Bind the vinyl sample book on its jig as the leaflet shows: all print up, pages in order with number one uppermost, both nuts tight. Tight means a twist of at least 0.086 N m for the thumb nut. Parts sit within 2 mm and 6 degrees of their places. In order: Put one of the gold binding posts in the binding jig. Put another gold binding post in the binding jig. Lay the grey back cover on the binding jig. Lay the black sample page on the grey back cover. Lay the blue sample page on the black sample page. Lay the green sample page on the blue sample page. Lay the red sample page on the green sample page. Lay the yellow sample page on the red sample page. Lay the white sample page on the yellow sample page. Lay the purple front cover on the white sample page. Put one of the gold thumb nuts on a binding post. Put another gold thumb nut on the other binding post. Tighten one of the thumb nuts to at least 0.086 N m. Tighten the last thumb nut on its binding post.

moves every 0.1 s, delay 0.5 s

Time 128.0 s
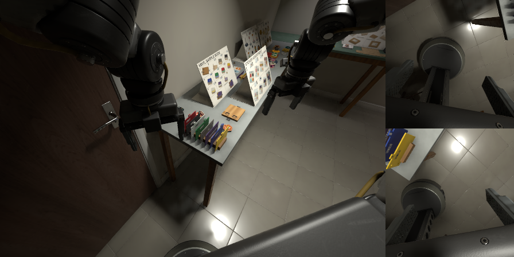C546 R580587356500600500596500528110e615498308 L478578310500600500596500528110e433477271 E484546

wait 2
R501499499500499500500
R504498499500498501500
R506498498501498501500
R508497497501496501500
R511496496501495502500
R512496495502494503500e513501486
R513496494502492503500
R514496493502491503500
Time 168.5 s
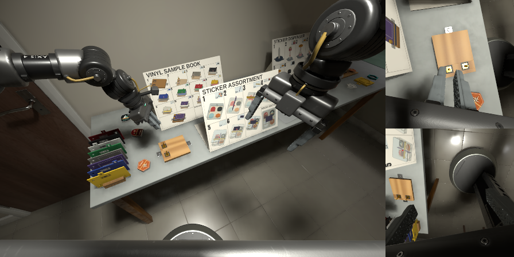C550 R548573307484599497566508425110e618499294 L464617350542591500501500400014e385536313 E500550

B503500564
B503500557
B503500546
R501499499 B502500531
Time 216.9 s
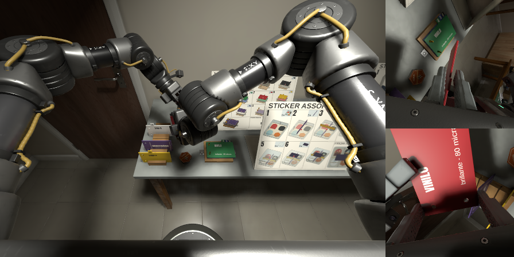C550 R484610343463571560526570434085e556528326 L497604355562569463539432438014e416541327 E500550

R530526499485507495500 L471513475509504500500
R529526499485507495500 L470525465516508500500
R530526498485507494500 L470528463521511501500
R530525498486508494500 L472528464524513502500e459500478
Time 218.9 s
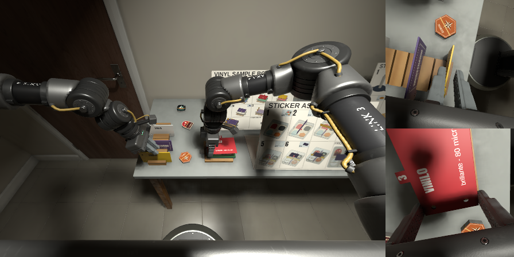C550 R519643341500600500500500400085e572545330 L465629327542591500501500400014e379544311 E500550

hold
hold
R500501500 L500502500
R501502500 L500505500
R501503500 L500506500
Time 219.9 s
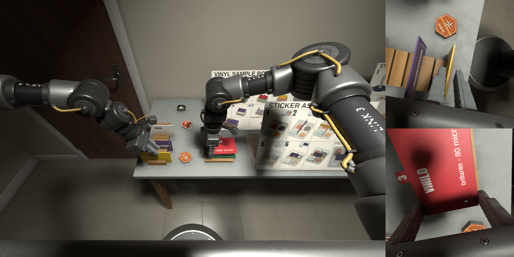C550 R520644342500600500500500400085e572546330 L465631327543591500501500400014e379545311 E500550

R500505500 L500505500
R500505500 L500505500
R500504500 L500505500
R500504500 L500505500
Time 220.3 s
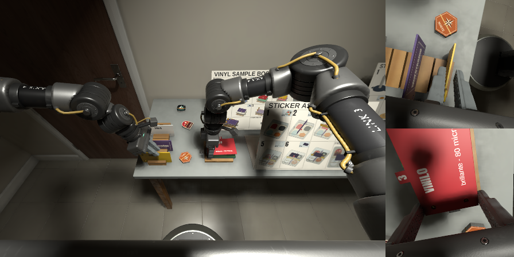C550 R520645341500600500500500400085e572547330 L464633327542591500501500400014e380547311 E500550

L500503500
hold
hold
R500500500500500500515 L500500499500500500486
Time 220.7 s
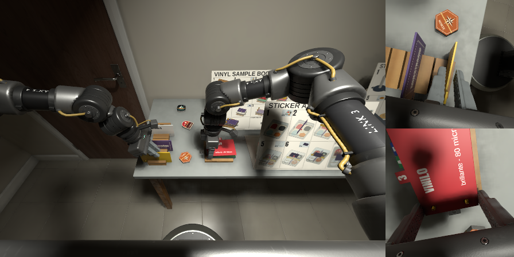C550 R520648342500600500500500400085e572549330 L464635327542591501501500400014e380549311 E500550

Le503496501
hold
hold
L500500500
hold
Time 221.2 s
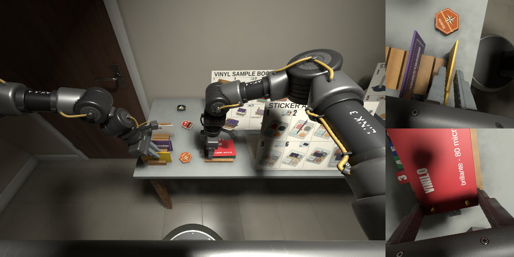C550 R520649342500600500500500400085e572549330 L464636327542591501501500400014e380550311 E500550

hold
hold
R500495500502499501500 L500495500
R499490500505497503500 L500488500
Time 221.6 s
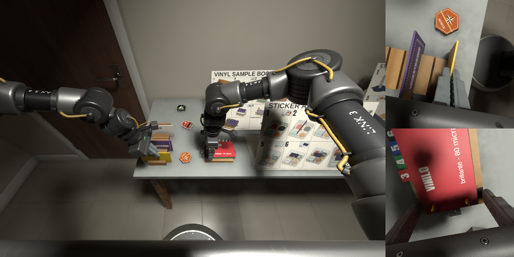C550 R520649342500600500500500400100e572550330 L464636327542591501501500400002e380549312 E500550

R497484496508495505500 L501479499
R495479491510494505500 L501471499
R492474485511494505500e508478497 L501463500
R489471480511494505500 L502458502499500500500
R487470478510493505500 L508460506495497499500
R485469480510493505500 L516465513491494497500e512479504
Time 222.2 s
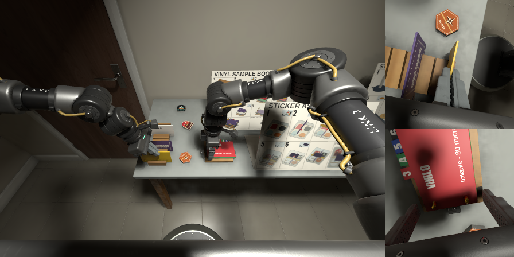C550 R519646341497600505503505400100e575547329 L464633327542591501501500400002e380545311 E500550

R483468485511494505500 L524476521487491496500
R481468490511494504500 L530487526483488495500
R477467496511494503500 L533493528481487495500
R474467500511494503500 L533495529481487495500
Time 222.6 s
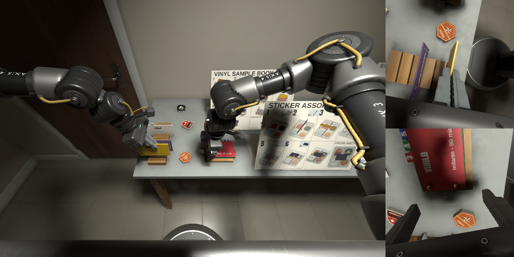C550 R515634335488597521512522403100e577537328 L465616328543590500502499400002e380534309 E500550

R474467504511494504500 L532496528482488496500
R473468506512495504500 L532496527481488497500
R473472510512495503500 L530497524480489498500
R472478514512495503500 L525497520481490499500
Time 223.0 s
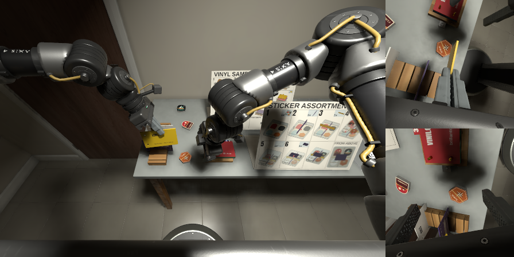C550 R507620328479591535519539410100e569526326 L476607337549586487516477404002e390534316 E500550

R476491517512495503500e484500499 L518497515484491499500
R482503518512495502500 L511499509488493500500
R489507514510496502500 L505499504494497500500
R494506509508497502500 L501500501498499500500
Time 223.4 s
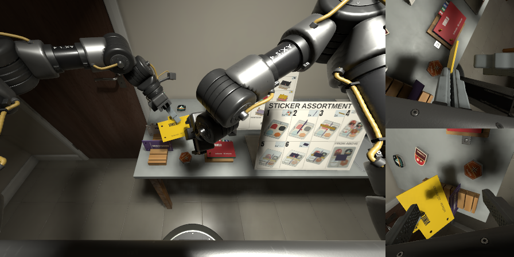C550 R496606330470582548523555420100e560517323 L490605349557577472531449420002e407539324 E500550

R498504504
hold
R500500499501500500500
hold
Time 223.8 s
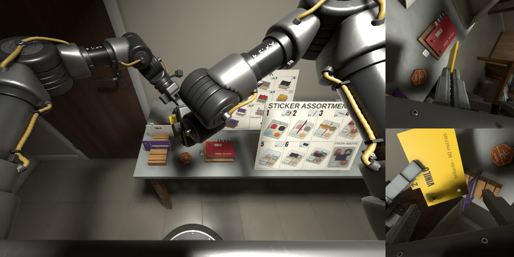C550 R486603338464572559527569433100e555520324 L497604355561570463538433437002e416542327 E500550

R500500500500500500500
hold
hold
R499504504
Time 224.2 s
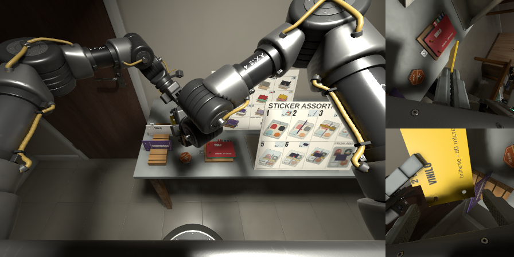C550 R485605339462568562527573437100e554522324 L497604355562569463539432438002e416542327 E500550

R497509508501500501500
R496511509
R496509508501500501500
R497505505
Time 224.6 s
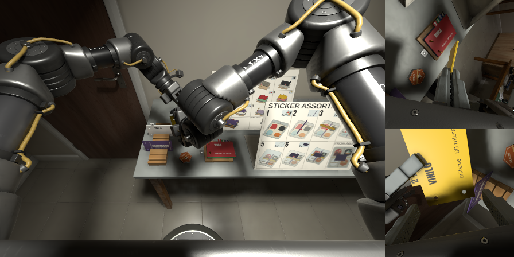C550 R485605339462568562527573437100e554522324 L497604355562569463539432437002e416542327 E500550

hold
hold
R500500499500500500460
R500500500500500500460
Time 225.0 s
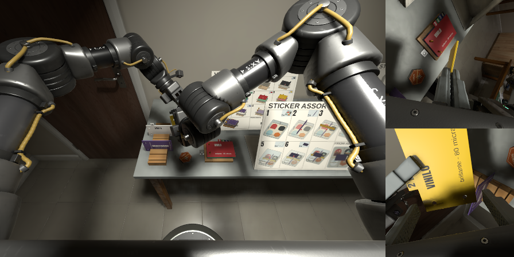C550 R484608343461567563526574438100e555528326 L497604355562569463539432437002e416542327 E500550

R500500500500500500460
R500500500500500500460
R500499499500500500490
R500499499500500500490
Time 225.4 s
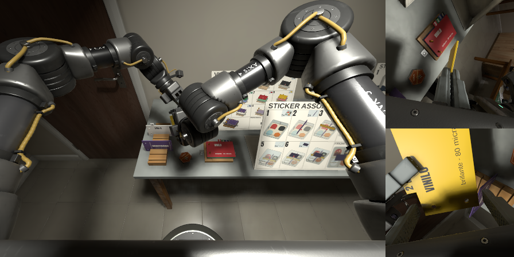C550 R483609343461567563526574438100e555529327 L497604355562569463539432437002e416542327 E500550

R500500500500500500490
R500500500
hold
hold
hold
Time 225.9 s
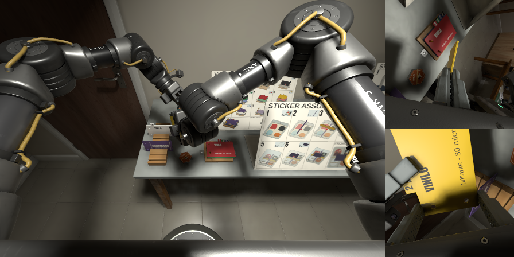C550 R483609343461567563526574438085e555528326 L497604355562569463539432437002e416542327 E500550

hold
hold
R500499499
hold
hold
R500500499 L501500500500500500512
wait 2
L500500500
L499499501
R503503500496501499500 L495495503
R507507499492503498500 L490490505
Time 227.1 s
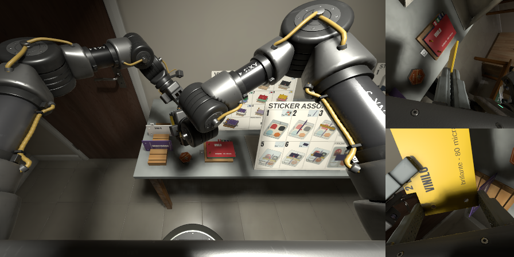C550 R483609343461567563526574438085e555528326 L497604355561569462539432438010e416542327 E500550

R513511499488505498500 L480488509
R519516499485506497500 L471491512502501500500
R524521499484506496500 L465510511508504500500
R528524499484506496500 L462529508516508500500e474500493
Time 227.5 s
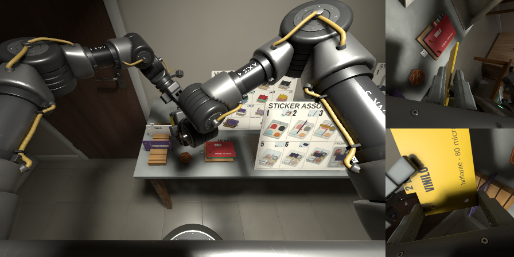C550 R483609343461567563526574437085e556528326 L497604355562569462539432438014e416542327 E500550

R530526499485507496500 L460539507524513501500e469500491
R530526499485507495500 L461540508530516503500
R530526499485507495500 L467540507533519505500
R531525499485507494500 L474537506531520507500
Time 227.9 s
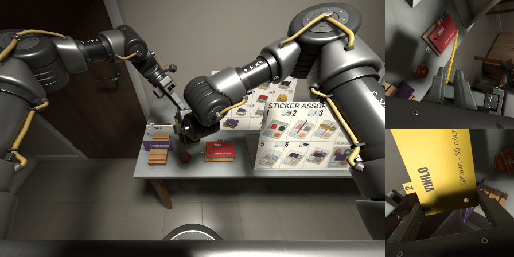C550 R490615343469580552523559423085e563531328 L487601359561570464538434435014e412538326 E500550

R531525499485508494500 L485529505525517507500
R529524499486508494500 L494520503518512506500
R524522498486508493500 L498510501510507504500
R517518498487508493500
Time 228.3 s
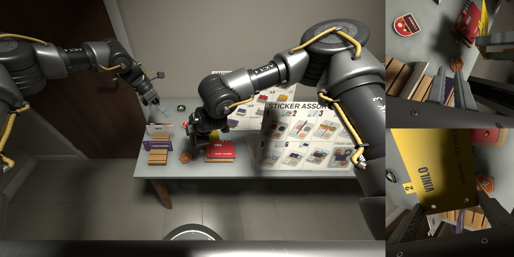C550 R503627342479592534518538409085e573538329 L470618363553583481522465409014e400539321 E500550

R509514498489506494500
R503510498492504495500 L499500500
R501505498496503497500
hold
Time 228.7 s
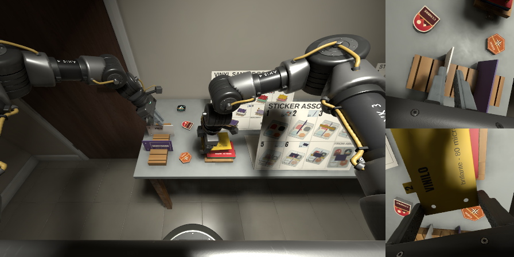C550 R516638342490598514509515402085e577544329 L464629364543590499501499400014e397539320 E500550

hold
hold
R500500500
R500501501 L500502500
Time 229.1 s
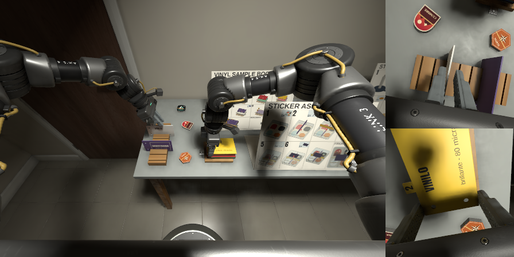C550 R519643341499600500501500400085e573547330 L464629365542591500501500400014e397539320 E500550

R501503501 L500505500
R501503500501500500500 L500506500
R501503500 L500505500
R501504500 L500505499
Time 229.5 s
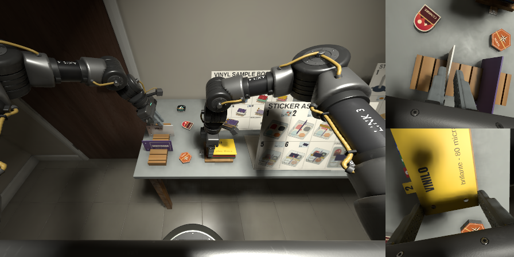C550 R519644341499600500500500400085e573547330 L464629365542591500501500400014e397539321 E500550

R500504500 L500505499
R500504500 L500505500
R500504499 L500505500
R500505499 L500505500
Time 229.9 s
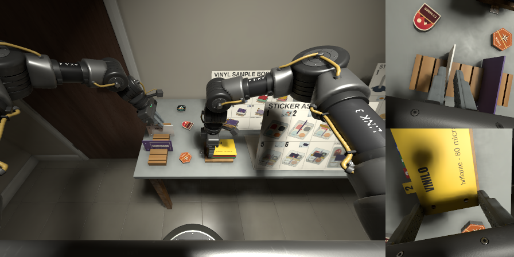C550 R520645341499600501501501400085e573548330 L464631365542591500501500400014e397540321 E500550

R500504500500500501515 L500505500
R500502500 L500505499
R501501500500500500500 L501505499e503499501
R500500500e498496500 Le503499501
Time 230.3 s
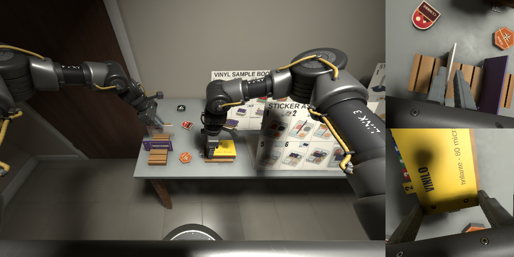C550 R520647341499600501501501400085e573549330 L464634365542591500501500400014e398542321 E500550

L500501500
hold
L500500500500500500486
hold
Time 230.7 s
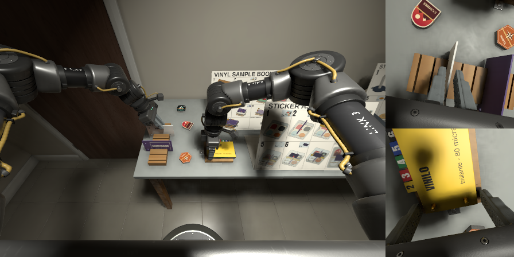C550 R520648341499600501500501400100e573550330 L464636365542591500501500400014e398543321 E500550

hold
hold
hold
hold
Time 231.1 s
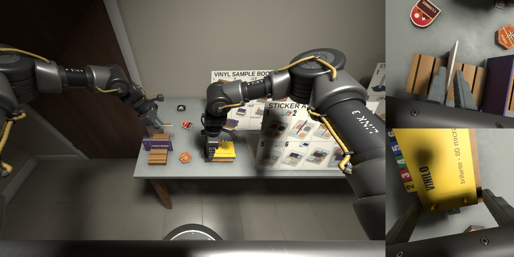C550 R520648341499600501501501400100e573549330 L464636365542591500501500400014e398543322 E500550

hold
hold
L500499499
hold
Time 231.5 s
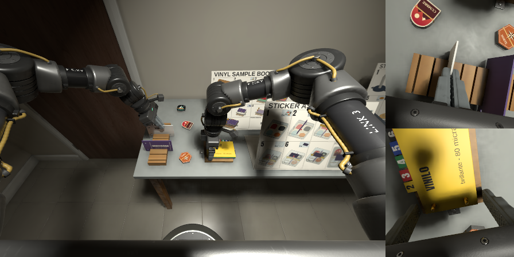C550 R520648341499600501501501400100e573549330 L464636365542591500501500400002e399543322 E500550

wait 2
R500496500503498501500 L500496499
R499490501506496503500 L500491499
R494483500509495505500 L500483499
R489477498511494506500 L500476499
R483473496511493506500 L500470499
R478470495512493505500 L500466500499499500500
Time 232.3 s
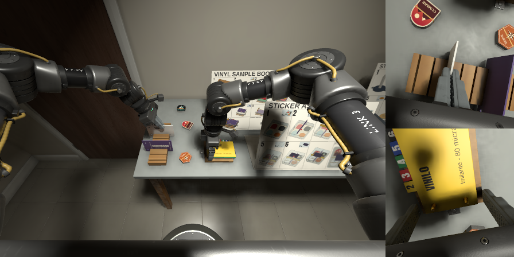C550 R520647341498600502502502400100e573549330 L464636364542591500501500400002e398542321 E500550

R476468494512493505500 L503464499496496498500
R476467494512493505500 L509464497492494497500e503482497
R476467495512493505500 L519469494487491496500e510487501
R477468495512493504500 L528476492483488495500
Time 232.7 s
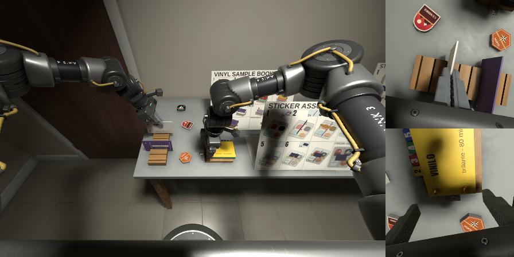C550 R515638341489598517510518402100e577542329 L464626364542591500501500400002e397536320 E500550

R477468494513494504500 L534485491481488495500
R476467494513494504500 L537492490480488496500
R476466494513494504500 L538495490480488496500
R477469496513494503500 L536496490481488497500
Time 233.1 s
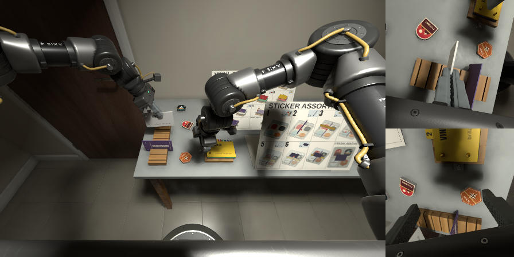C550 R505623339479592533518537409100e573533328 L469611363546588494510488401002e398529319 E500550

R478479501514494503500e475485493 L532496490480489498500
R481492508513495502500 L526496491480490499500
R486500510511496502500 L519497494483492499500
R493504509508497502500 L512499497488494499500
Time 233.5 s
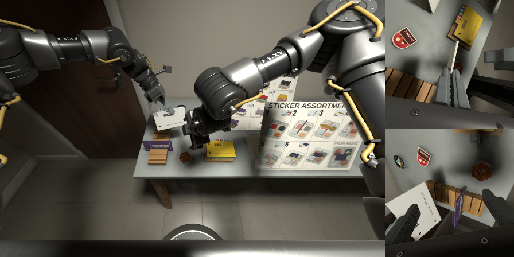C550 R494609336470583548523555420100e564523325 L484606359554581478526459413002e407534323 E500550

R497504504505498501500 L506500499493497499500
L502499499498499500500
hold
hold
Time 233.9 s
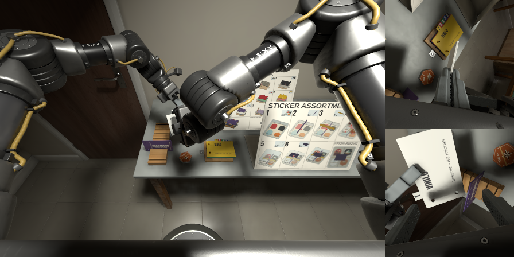C550 R486603338463571560527570434100e555520324 L496604355560572465537436432002e415540327 E500550

R499504505
R498508509501500501500
R497510509
R497509508
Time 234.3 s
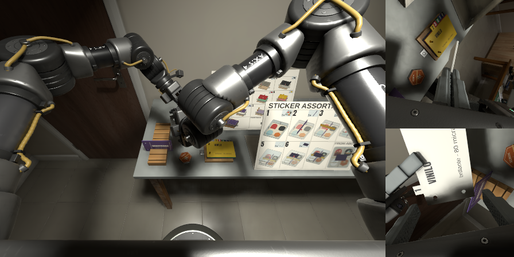C550 R485604339461568562527573437100e554522324 L497604355562569463539432438002e416542327 E500550

R498505504
hold
hold
R499500500500500500460
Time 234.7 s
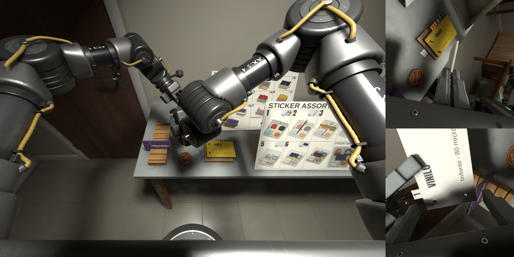C550 R484607342461567563527574438100e555526326 L497604355561569463539432438002e416541327 E500550

R500500500500500500460
R500500500500500500460
R500500499500500500460
R500499499500500500490
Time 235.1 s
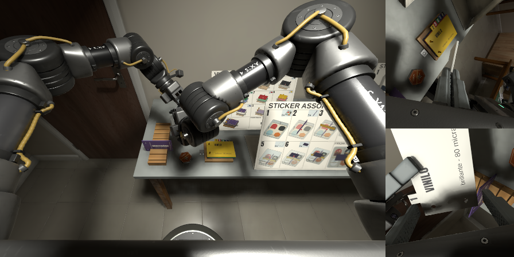C550 R484609343461567563527574438100e556528326 L497604355561569463539432437002e416541327 E500550

R500499499500500500490
R500500500500500500490
R500500500
hold
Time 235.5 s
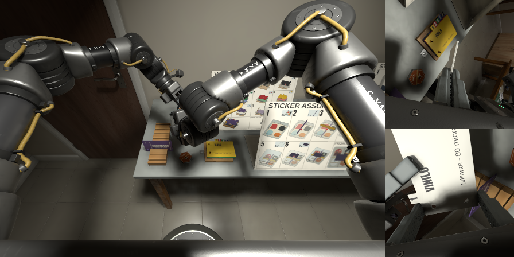C550 R484609343461567563527574438085e556528326 L497604355561569463539432438002e416542327 E500550

hold
hold
L500500500500500500512
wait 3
R502501499498501499500 L498497501
R505504499494502499500 L494493503
R510509499490504498500 L487488505
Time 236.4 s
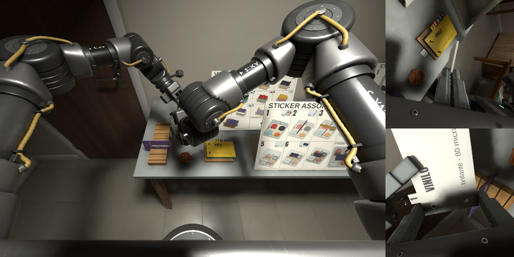C550 R484609343461567563527574438085e556528326 L497604355562569463539432438002e416542327 E500550

R516515499487505497500 L479484508
R521519499485506497500 L473493502503502500500
R525522500484507497500 L470512489509504500500e465496489
R528525499485507496500 L469527479515508500500e456503486
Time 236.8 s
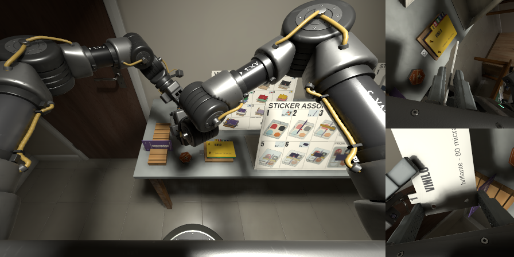C550 R484609343462569562527572436085e557528326 L497603355562569463539432438014e416540327 E500550

R529526499485507495500 L468531477521511501500
R530526499485507495500 L468531478525513502500
R531526499485507495500 L469530479525514503500
R531525499485508494500 L473531482524515505500
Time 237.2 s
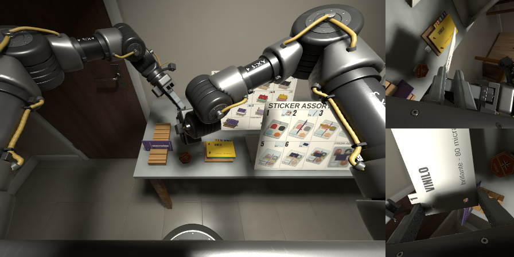C550 R492616343470582549523556421085e565532328 L487600356561571464537435434014e407537324 E500550

R531525499486508493500e509511501 L478532486524516506500
R527523499486508493500e504510501 L485529492521515506500
R520521498486508494500e498510501 L493522498516512505500
R514517498488507494500e492509501 L497513501510507504500
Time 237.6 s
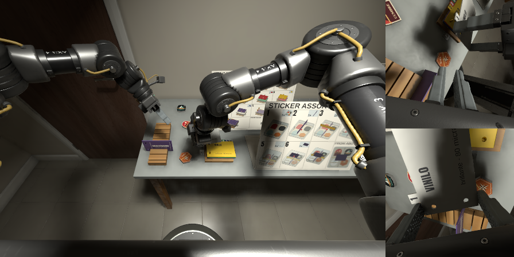C550 R505628342480593532517535408085e574538329 L473614347554581479525461412014e389538316 E500550

R506512499491505494500e488508502 L500504501e504497502
R502507499494504496500 Le504497502
R500503499 L500499500500500500500
hold
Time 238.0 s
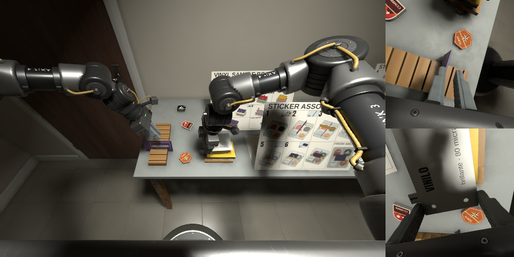C550 R516638342491599515509515402085e577543329 L465626342546589495507491401014e384540314 E500550

hold
hold
hold
hold
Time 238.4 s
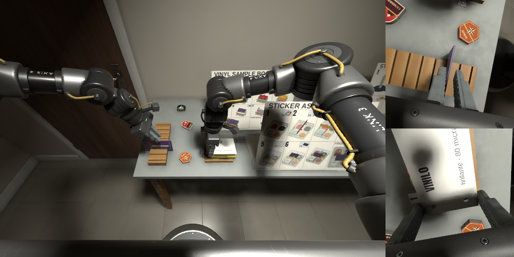C550 R520643341499600500501500400085e573546330 L464629342542591501501500400014e385540314 E500550

R501500499 L500502499
R501502499 L500505499
R501503500 L500506500
R501503500 L500506500
